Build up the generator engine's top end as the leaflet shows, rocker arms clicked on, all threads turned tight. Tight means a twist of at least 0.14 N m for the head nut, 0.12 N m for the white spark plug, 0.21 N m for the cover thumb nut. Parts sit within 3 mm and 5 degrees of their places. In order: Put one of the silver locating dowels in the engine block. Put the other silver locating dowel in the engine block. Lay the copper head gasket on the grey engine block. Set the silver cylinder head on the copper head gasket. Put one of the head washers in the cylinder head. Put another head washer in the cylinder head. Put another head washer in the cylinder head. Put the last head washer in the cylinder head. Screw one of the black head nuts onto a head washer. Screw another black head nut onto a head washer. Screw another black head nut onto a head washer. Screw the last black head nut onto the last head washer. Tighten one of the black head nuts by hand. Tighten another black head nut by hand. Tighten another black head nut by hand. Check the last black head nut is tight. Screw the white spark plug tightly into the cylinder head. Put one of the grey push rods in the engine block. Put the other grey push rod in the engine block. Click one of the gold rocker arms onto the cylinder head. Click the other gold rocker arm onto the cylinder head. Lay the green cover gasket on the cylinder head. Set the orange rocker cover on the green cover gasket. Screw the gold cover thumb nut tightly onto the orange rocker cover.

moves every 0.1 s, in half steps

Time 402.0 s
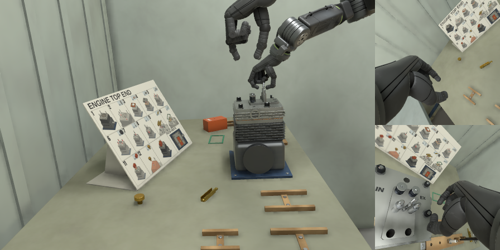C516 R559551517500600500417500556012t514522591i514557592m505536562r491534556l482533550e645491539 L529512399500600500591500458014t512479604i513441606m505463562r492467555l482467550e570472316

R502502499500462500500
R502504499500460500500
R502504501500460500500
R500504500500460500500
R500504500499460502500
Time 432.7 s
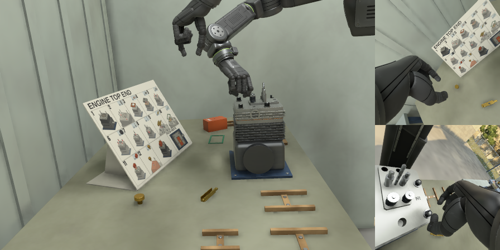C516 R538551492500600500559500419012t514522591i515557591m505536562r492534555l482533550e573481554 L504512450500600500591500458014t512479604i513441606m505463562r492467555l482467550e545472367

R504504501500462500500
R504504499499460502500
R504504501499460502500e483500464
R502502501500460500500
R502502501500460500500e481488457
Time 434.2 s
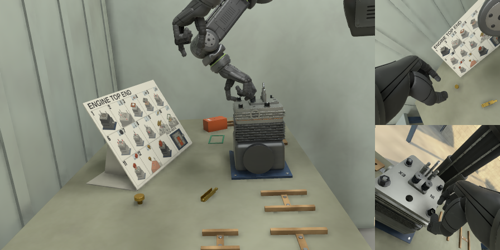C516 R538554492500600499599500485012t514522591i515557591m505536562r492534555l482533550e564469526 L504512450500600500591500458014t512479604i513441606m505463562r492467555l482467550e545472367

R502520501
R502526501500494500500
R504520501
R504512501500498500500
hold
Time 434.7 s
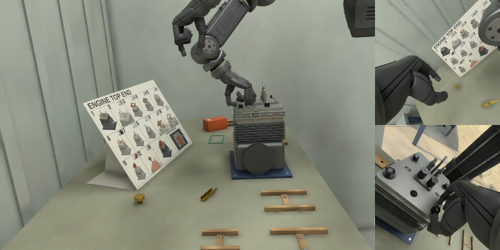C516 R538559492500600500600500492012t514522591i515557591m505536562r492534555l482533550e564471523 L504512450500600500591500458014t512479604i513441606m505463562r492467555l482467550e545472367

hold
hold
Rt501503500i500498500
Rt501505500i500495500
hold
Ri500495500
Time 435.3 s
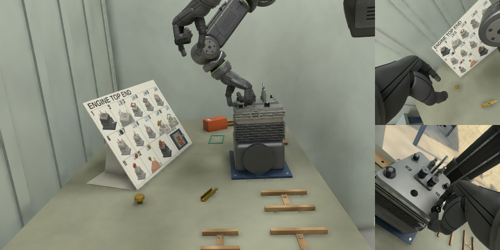C516 R538559492500600500600500493006t515526591i515553591m505536562r492534555l482533550e564472523 L504512450500600500591500458014t512479604i513441606m505463562r492467555l482467550e545472367

Ri501495500
Rt500501500i501495500
Rt500502500i500501500
Rt501509495i502490494m500500499r500500499l500500499
Rt502519488i504481486m500500497r500500498l501500498
Rt504525481i506475479r500500497
Rm500500497l501500498
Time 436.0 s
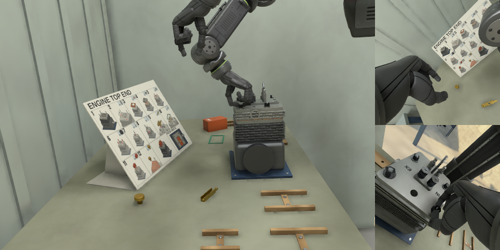C516 R538559492500600500600500493002t515528590i516550591m505536560r492534554l482533549e564472523 L504512450500600500591500458014t512479604i513441606m505463562r492467555l482467550e545472367

Rt504527480i506474478m500500497r500500498l501500498
Rr500500498
Rt504526479m500500497r500500498l500500498
hold
Rm500500497r500500498l500500498
hold
R504500501500502500500
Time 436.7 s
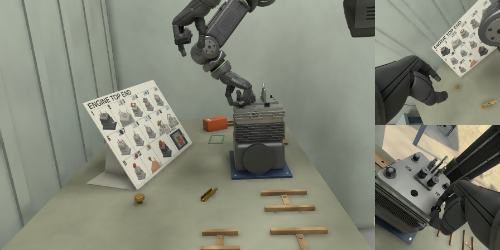C516 R538559492500600500600500493002t515529591i515550592m505536554r492533550l482533545e564471523 L504512450500600500591500458014t512479604i513441606m505463562r492467555l482467550e545472367

R504500499500516500500m500501499r500501498l500501499
R504500499500530500500e503516528
R503500497500540500500
R503500497500546500500e506522547
R501500496500548500500i506473477m500501499r500501499l500501499
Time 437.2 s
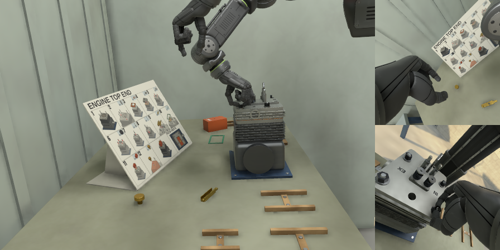C516 R538559492500600500597500474002t513529591i516550592m505537553r492534548l482534544e565473528 L504512451500600500591500458014t512479604i513441606m505463562r492467555l482467550e545472367

R500500494500550500500e512526555
R498500493499550502500
R498500491499550502500e514522554
R496500491499550502500t508526479r499501500e517520552
R494500490498550499500e519520551
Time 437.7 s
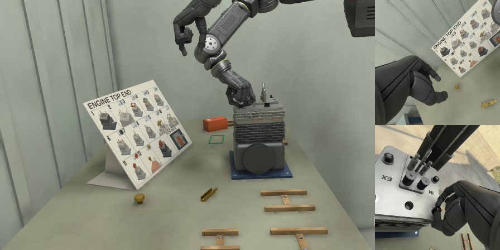C516 R538559492500600500583500445002t510529591i516550592m505538552r492535547l482535543e567476539 L504512451500600500591500458014t512479604i513441606m505463562r492467555l482467550e545472367

R493500490498552499500e516522546
R493500490500552500500e518524547
R490500491500552500500e522522548
R490500491499548502500t511526478e523520546
R488500490499536502500t510526479
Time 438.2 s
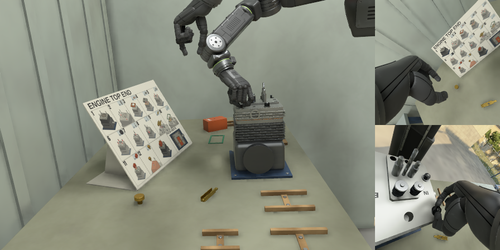C516 R538559492501600500561500420002t509529591i517550592m505538552r491536547l482535543e571480549 L504511451499600500591500458014t512479604i513441606m505463562r492467555l482467550e545472367

hold
hold
hold
hold
hold
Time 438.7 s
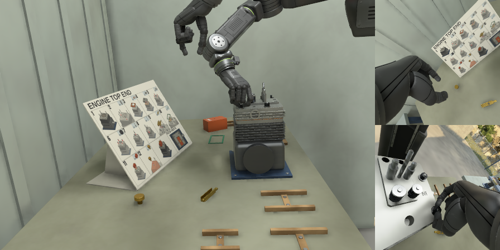C516 R538559492500600500554500416002t509529591i517550592m505538552r491536547l482535543e572481552 L504511451499600500591500458014t512479604i513441606m505463562r492467555l482467550e545472367

hold
R495500495499480502500t505515491i501484490e497518489
R499500496499460502500t499500500i500499500
R501500498500460500500t499499500i500501500
Rt499498500i499502500
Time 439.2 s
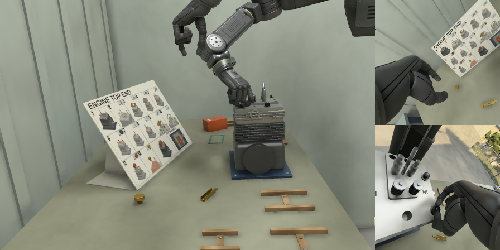C516 R537559492500600499566499424003t509528591i517550592m505538552r491536547l482535543e571483549 L504512450500600500591500458014t512479604i513441606m505463562r492467555l482467550e545472367

Rt500497500i500503500
Rt500497500i500503500
Rt502495500i499505500m500499504r500500501l500500501
Rt504497500i499502500m500500505r500498505l500498505
Rt504498500i498500499m500500505l500499503
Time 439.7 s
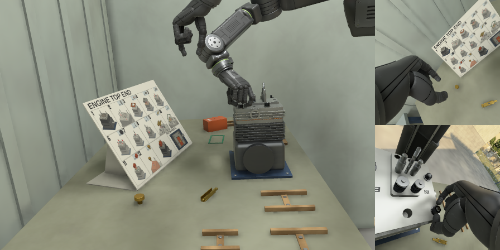C516 R538559492500600500569500428011t511524591i516556592m505538556r491535549l482534544e571483549 L504512450500600500591500458014t512479604i513441606m505463562r492467555l482467550e545472367

Rt504500500m500500505r500499503
R504492501m500499504r500500502l501499502
R504480501m500499504l501499503
R504468501r500500502
R504462501r500500502
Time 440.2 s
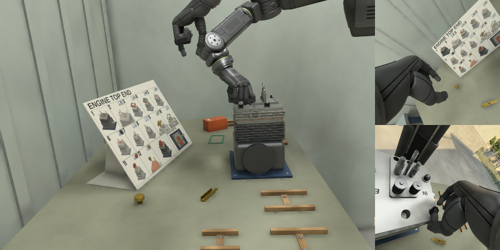C516 R537557492500600500569500428010t514523591i515555592m505537562r491534553l482533549e571482549 L504512450500600500591500458014t512479604i513441606m505463562r492467555l482467550e545472367

R504468501l500500501
Rr500500501
Rr500500501
hold
hold
hold
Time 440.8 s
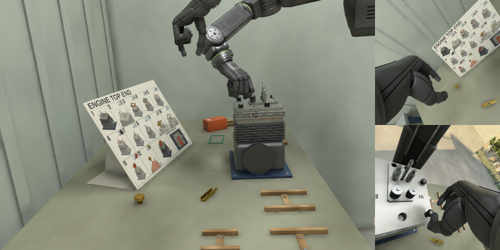C516 R538553492500600500569500428009t515524591i515555592m505537562r491534555l482533550e571480551 L504512450500600500591500458014t512479604i513441606m505463562r492467555l482467550e545472367

R502498501
Rt500500501i500501502m500500501
Rt500494507i499508509m499501509r500499504l501500501
Rt500482513i500521514m498510528r500500520l501498512
Rt501473511i501528510m498535539r498520541l499508532
Rt499474505i504524503m499546532r498549542l494535539
Rt498483501i504512500m500541515r498551526l493553524
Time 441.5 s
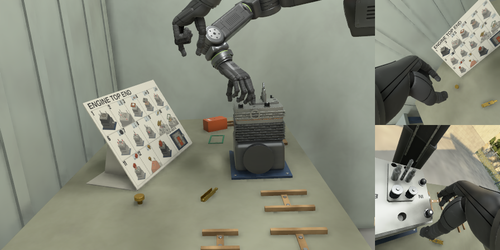C516 R537553492500600500569500428072t514496604i516586605m503573605r489563602l479551589e571480550 L504512450500600500591500458014t512479604i513441606m505463562r492467555l482467550e545472367

Rt498491499i502505499m500523502r500533507
Rm500510499r500516498l499523495
Rr500508498l500510495
Rm500502500
Rl500503499
Rl501500500
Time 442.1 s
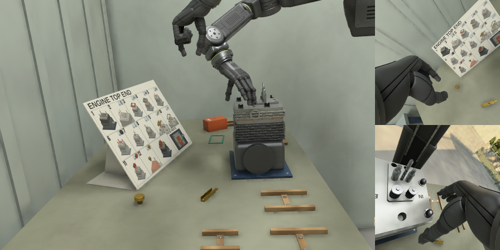C516 R537553492500600500569500428081t513490603i517589604m503590605r489589602l476588586e571480550 L504512450500600500591500458014t512479604i513441606m505463562r492467555l482467550e545472367

hold
Rl500501500
R507494506500504500500t500511501i500495501m500494500r500494500l500497502
R512486516500510500500t500516501i500489501m500488500r500489500l500492504
R520470533500524500500t500516501i500487501m500488500r500488500l500491505
R531454552500538500500t500513500i500489500m500488500r500488500l500491504
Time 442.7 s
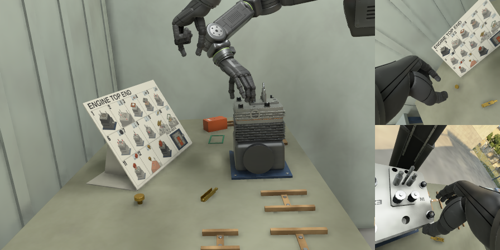C516 R539550495500600500563500423059t513505604i517577606m503578605r489578602l476580590e573479554 L504512450500600500591500458014t512479604i513441606m505463562r492467555l482467550e545472367

R543436570500554500500t500513500i500489500m500488500r500488500l500491502e567440604 Le498502501
R551424585500564500500t500506500i500489500m500488500r500488500l501488501e590426616
R557418593500570500500t500506500i500490500m500489500r500490500l500489500e607424615
R559422595498574499500i500495500m500495500r500495500l500496500e620430606
R561432596498576499500t500504500i500497500m500499500r500497500l500497500
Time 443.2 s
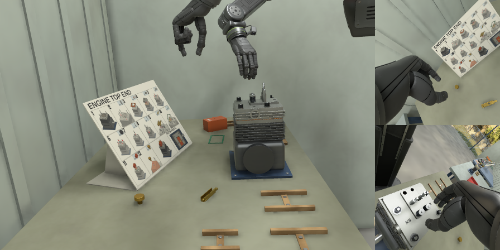C516 R548536512499600500523500403034t513516604i517563606m503563605r489563602l477566592e590465576 L504512450500600500591500458014t512479604i513441606m505463562r492467555l482467550e545472367

R561450596499576498500t501520496i500489498m500495499
R559466595499576498500t500501500i500497500m500499500
R559482595499574498500i500501500m500499500
R559490595498574499500e650510552
R559496595500574500500e654530543
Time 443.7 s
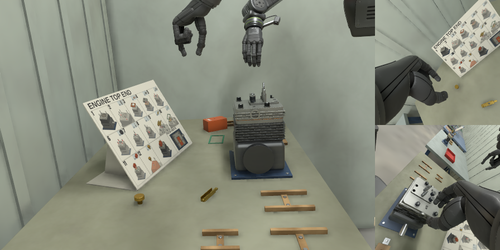C516 R559530532500600500471500404030t513519604i517561605m503561605r489562602l477564592e618459591 L504512450500600500591500458014t512479604i513441606m505463562r492467555l482467550e545472367

R557502593500574500500t500498500e654546530
R557508595500574500500e655552518
R555528592500574500500e642556504
R555558592501572498500
R551592585501568498500
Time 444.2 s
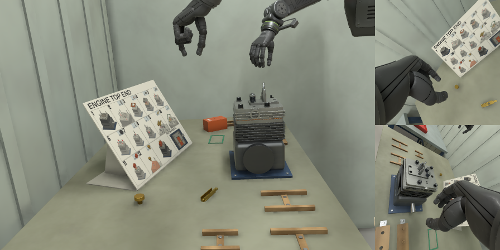C516 R570536551500600499428499431032t513517604i517561605m503561605r489562602l477564592e649469596 L504512450500600500591500458014t512479604i513441606m505463562r492467555l482467550e545472367

R546616575501560498500
R541632568500554500500e540540490
R539640563500550500500e519538493
R539642561502548501500
R540642559502546501500
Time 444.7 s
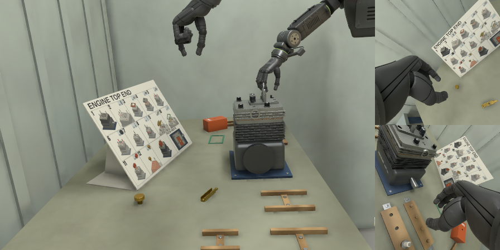C516 R577562565500600500407500463032t513517604i517561605m503561605r489562602l477564592e657477594 L504512450500600500591500458014t512479604i513441606m505463562r492467555l482467550e545473367

R538638556500544500500
R536630551500542500500
R532612542500536500500
R524586532500528500500
R516556519500518500500
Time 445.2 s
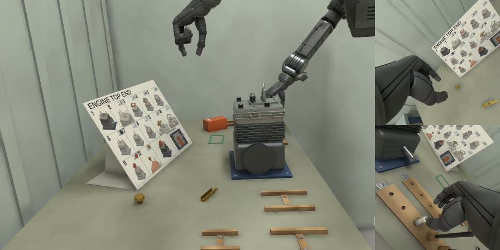C516 R583585575500600499401500487032t513517604i517561605m503561605r489562602l477564592e656487593 L504512451500600500591500458014t512479604i513441606m505463562r492467555l482467550e545473367

R507530510
hold
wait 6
R501498498
hold
hold
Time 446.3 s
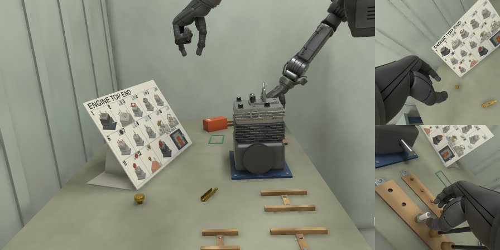C516 R584588575500600500400500490032t513517604i517561605m503561605r489562602l477564592e656490593 L504512450500600500591500458014t512479604i513441606m505463562r492467555l482467550e545473367

R501508498500494500500
R501518498500488500500
R501530498500478500500
R502540499500470500500
R502546499502464501500
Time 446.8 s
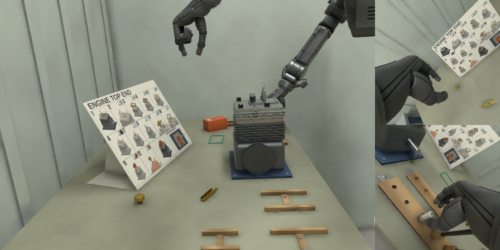C516 R584592575500600499402500480032t513517604i517561605m503561605r489562602l477564592e652491593 L504512450500600500591500458014t512479604i513441606m505463562r492467555l482467550e545473367

R502548499502462501500
R502546499502464501500
R502542501500470500500
R502536501500480500500
R502532499
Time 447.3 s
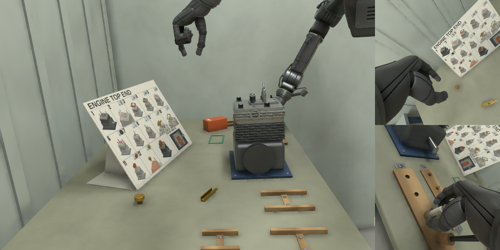C516 R584600575500600500408500460032t513517604i517561605m503561605r489562602l477564592e642494593 L504512450500600500591500458014t512479604i513441606m505463562r492467555l482467550e545473367

hold
hold
R502504499
hold
hold
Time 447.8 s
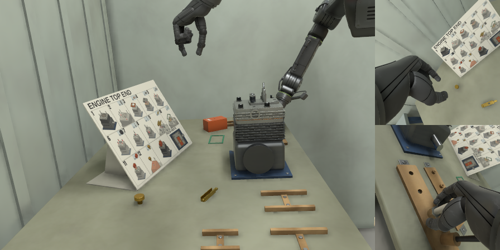C516 R584604575500600500410500457032t513517604i517561605m503561605r489562602l477564592e641496592 L504512450500600500591500458014t512479604i513441606m505463562r492467555l482467550e545473367

hold
Rt500503500i500497500m500498500r500497500l500497500
Rt500505500i500495500m500495500r500495500l500495500
Rr500495500l500495500
Rt500504500i500495500m500495500r500495500l500495500
Rt500504500i500495500m500495500r500495500l500495500
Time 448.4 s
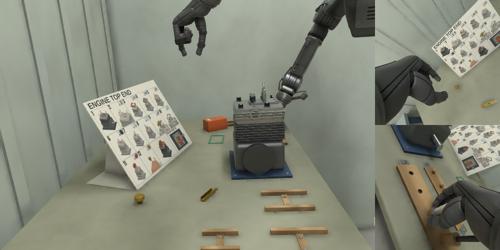C516 R584604575500600500410500457021t513522604i517555605m503556605r489556602l477558592e641497592 L504512450500600500591500458014t512479604i513441606m505463562r492467555l482467550e545473367

Ri500495500m500495500r500495500l500495500
Rt500499500i500494500m500495500r500495500l500495500
Rt500502499i500498499m500500499r500495500l500495500
Rt500508498i500497499m500500499
Rt501513497i500496498m500499499
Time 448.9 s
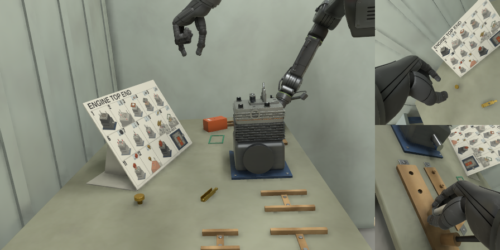C516 R584604575500600500410500457017t513523604i517553605m503554605r489549602l477551592e641497592 L504512450500600500591500458014t512479604i513441606m505463562r492467555l482467550e545473367

Rt501513497i500495498
Ri500493498m500496499r500499500l500499500
Rt500508498i500493498
Rt500505499i500495499
hold
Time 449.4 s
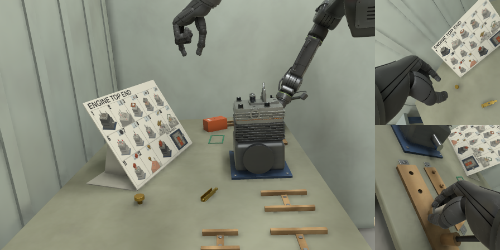C516 R584604575500600500410500457015t513525604i518552605m503554605r489548602l477550592e641497592 L504512450500600500591500458014t512479604i513441606m505463562r492467555l482467550e545473367

Rt500506498
Rt500507498m501497499
hold
hold
Re511506497
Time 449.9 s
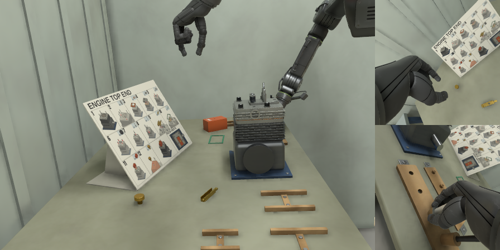C516 R584604575500600500410500457015t513525604i518552605m504554605r489548602l477549592e641497592 L504512450500600500591500458014t512479604i513441606m505463562r492467555l482467550e545473367

hold
Re518512495
Re518512495
Re521514493
Re521514493
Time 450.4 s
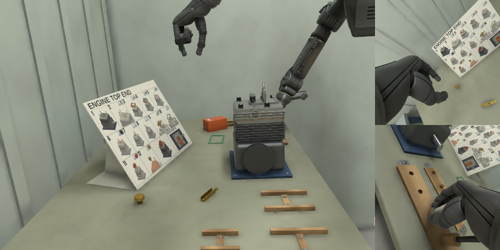C516 R584604575500600500410500457015t513525604i518552605m504554605r489548602l477549592e645499591 L504512450500600500591500458014t512479604i513441606m505463562r492467555l482467550e545472367

Re519514493
Re521516491
Re524518490
Re526522489
Re528524487
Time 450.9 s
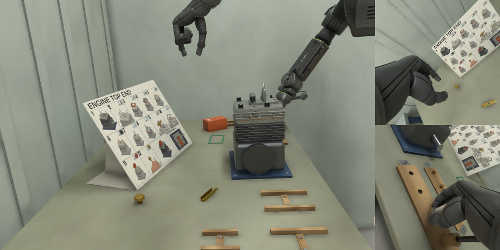C516 R584604575500600500410500457015t513525604i518552605m504554605r489548602l477549592e649502590 L504512450500600500591500458014t512479604i513441606m505463562r492467555l482467550e545472367

Re530528483
Re533530480
R502486501
R502470501
R497444495502498501500e515466513
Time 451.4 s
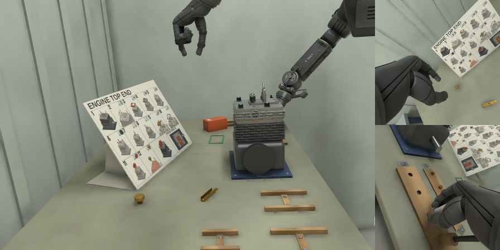C516 R584601575500600500410500457015t513525604i518552605m504554605r489548602l477549592e655505587 L504512450500600500591500458014t512479604i513441606m505463562r492467555l482467550e545472367

R492422485502494501500
R485396473500490500500t500508498
R479374463500488500500t501509497i499495498m500496498
R473360455500486500500t501511497i499494498
R472352451500486500500
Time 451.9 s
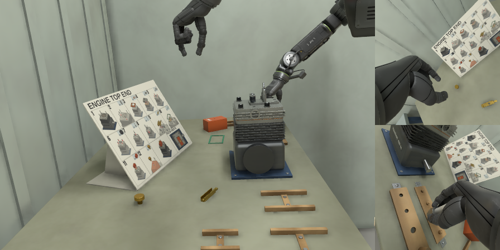C516 R580579569500600500413500451015t514525604i518552605m504553605r489548602l477549592e658493591 L504512450500600500591500458014t512479604i513441606m505463562r492467555l482467550e545473367

R470350450500484500500
R471348448500484500500
R471348448498484499500
R471350448498484499500
R466360443498480499500
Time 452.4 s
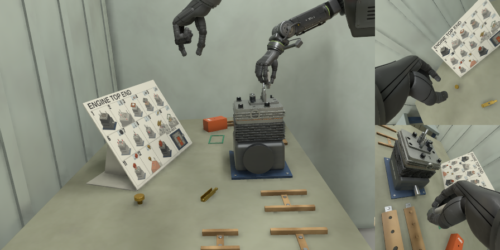C516 R573549559500600500419500442015t514526604i518552605m503553605r489548602l477549592e660484593 L504512450500600500591500458014t512479604i513441606m505463562r492467555l482467550e545473367

R462376435500478500500t499509497
R451410416500472500500
R438444395500466500500
R426472380498462499500e360570494
R418486369498458499500e341568483
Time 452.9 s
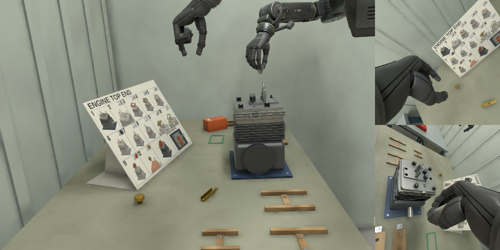C516 R562535541500600500433500426015t513525604i517552605m503553605r489548602l477549592e645491594 L504512450500600500591500458014t512479604i513441606m505463562r492467555l482467550e545473367

R415494364500456500500e332560468
R416496362499456502500
R417502365499458502500
R422508370499458502500
R435530391499466502500
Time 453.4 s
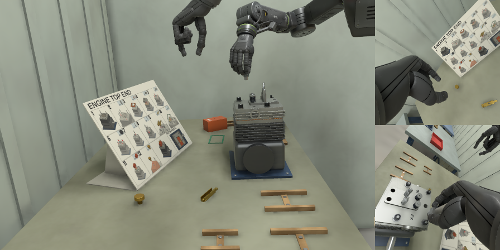C516 R545535514501600500458500409015t513525604i517552605m503553605r489548602l477549592e612501584 L504512450500600500591500458014t512479604i513441606m505463562r492467555l482467550e545472367

R451554416499474502500
R471564446499484502500
R487562473
R498544491499496502500
hold
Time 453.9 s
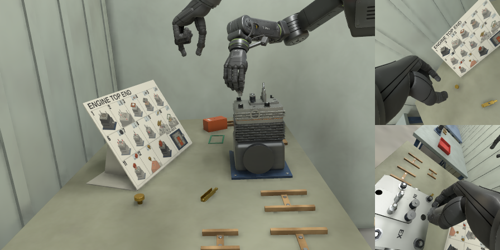C516 R540546505500600500466500406015t513525604i517552605m503553605r489548602l477549592e602508575 L504512450500600500591500458014t512479604i513441606m505463562r492467555l482467550e545472367

Rt499506499i500496499
hold
R502500501
Rm500497499
hold
